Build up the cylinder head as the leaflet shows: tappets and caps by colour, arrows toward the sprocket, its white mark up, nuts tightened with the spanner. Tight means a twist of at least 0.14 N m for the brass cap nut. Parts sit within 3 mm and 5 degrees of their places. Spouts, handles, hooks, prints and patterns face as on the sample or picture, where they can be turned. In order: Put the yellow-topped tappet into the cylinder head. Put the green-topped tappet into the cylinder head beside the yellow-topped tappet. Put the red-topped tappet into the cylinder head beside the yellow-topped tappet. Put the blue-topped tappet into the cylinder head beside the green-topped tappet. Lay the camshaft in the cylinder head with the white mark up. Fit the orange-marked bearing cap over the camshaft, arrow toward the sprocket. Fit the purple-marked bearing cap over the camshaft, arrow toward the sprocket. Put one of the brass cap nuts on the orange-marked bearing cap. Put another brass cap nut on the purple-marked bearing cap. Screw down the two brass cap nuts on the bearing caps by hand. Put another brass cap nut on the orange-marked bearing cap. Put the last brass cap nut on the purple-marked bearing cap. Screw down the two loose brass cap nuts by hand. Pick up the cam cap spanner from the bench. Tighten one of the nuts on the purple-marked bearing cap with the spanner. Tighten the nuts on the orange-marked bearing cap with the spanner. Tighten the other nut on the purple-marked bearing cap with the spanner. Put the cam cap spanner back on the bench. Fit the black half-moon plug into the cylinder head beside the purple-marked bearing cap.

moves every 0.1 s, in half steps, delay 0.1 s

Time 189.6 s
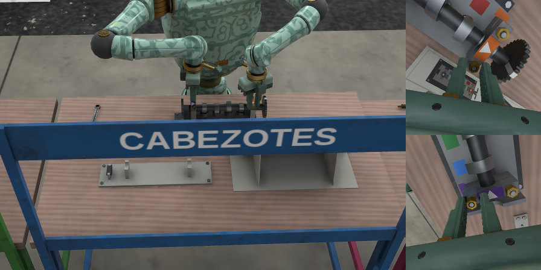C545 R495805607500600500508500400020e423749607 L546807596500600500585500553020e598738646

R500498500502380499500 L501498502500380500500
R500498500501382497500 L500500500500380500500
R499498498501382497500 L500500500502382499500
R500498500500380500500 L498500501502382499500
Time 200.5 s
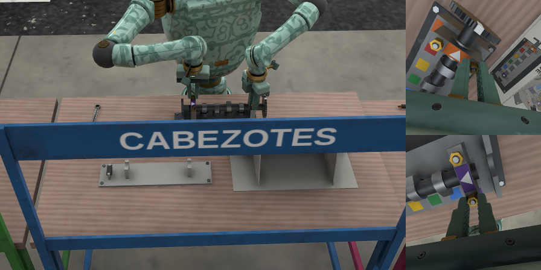C545 R494806609501600502400501504014e422759608 L546807597500600500542500409012e597734646

R499500488496620505500 L497498499501618502500
R498500489496620505500 L497498499500620500500
R498500489499620506500 L497498499500620500500
R497500492499620506500 L498498501500620500500
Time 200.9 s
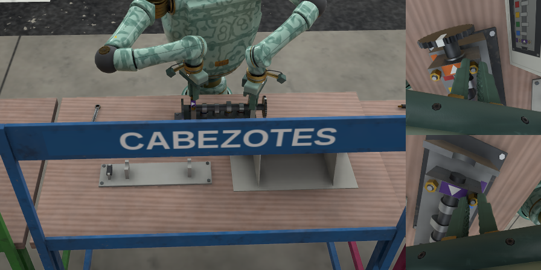C545 R495806608502600501447500585014e423765608 L546808596500600500448500415012e596733646

R496500493499618506500 L498498501500618500500
R495500496501582504500 L498498501500580500500
R495500496499536503500 L498498501500532500500
hold
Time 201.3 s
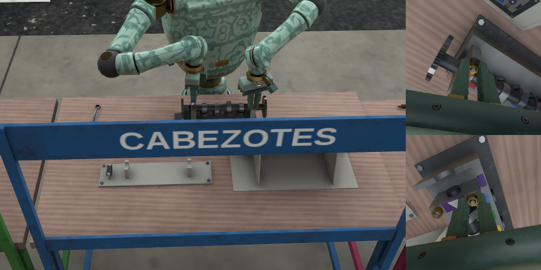C545 R495806607502600500510500599014e425770609 L546808596501600500406501465012e596732646

hold
R498500501500500500500
hold
hold
hold
R498500501500500500500
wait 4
R498500501500500500510 L498498501500500500510
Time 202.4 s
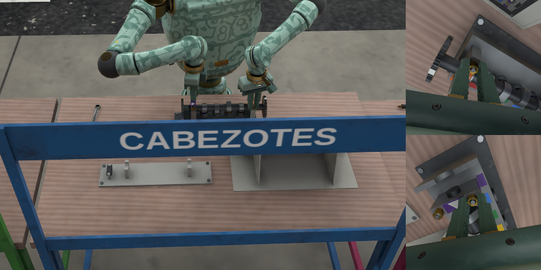C545 R495806607502600500515500599014e425771609 L546808596501600500406501467012e596732646

R498500501500500500506 L498498501500500500508
hold
hold
R500498500499478503500 L500500500500484500500
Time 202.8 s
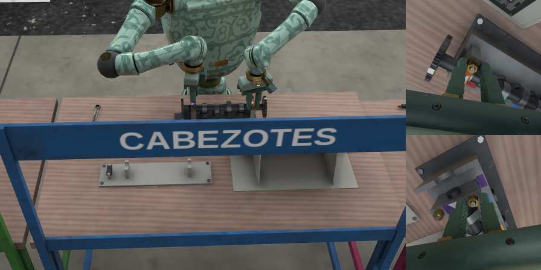C545 R495806607502600500515500599020e425771609 L546807596501600500406501467020e595732646

R497498499499434503500 L500500500500452500500
R496498498500400500500 L501498502500426500500
R497498499501386497500 L501498502500416500500
R500498500501386497500 L500500500500416500500
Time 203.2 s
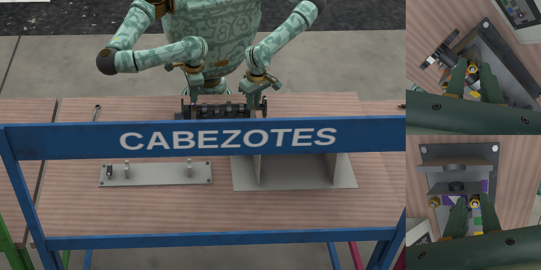C545 R495806607500600500464500593020e424767608 L546807596500600500425501434020e596732646

R501498502502386499500 L500500500500414500500
R500498500500386500500 L498498501500414500500
R500498500499386498500 L499498503500414500500
R498498501501384497500 L499500503500414500500
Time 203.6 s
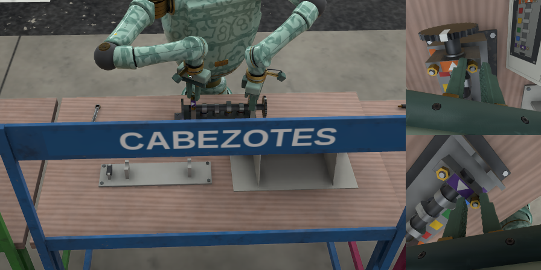C545 R495806607500600500407500536020e423761607 L546807596500600500478500403020e596733646

R498498501501386497500 L500500500500414500500
R500498500501388497500 L500498500500416500500
R500500500501386497500 L501498502500414500500
R500500500502386499500 L501500502500414500500
